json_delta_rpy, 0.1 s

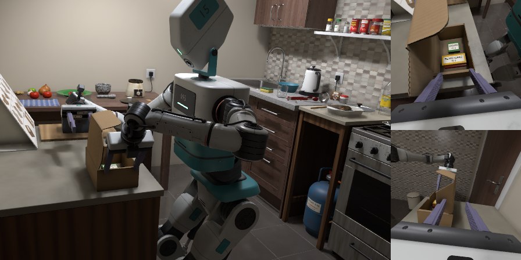R 505 -67 990, 0 98 -18, 100 0 1, 60. L 427 190 932, 1 -59 -81, -100 -2 1, 84. Base. Camera 697 1237 1385, -43 -86 -28, -90 42 9

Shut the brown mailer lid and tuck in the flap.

{"right": {"position": {"x": -1.6, "y": 15.4, "z": 0.4}}, "left": {"grip": 0.66}}
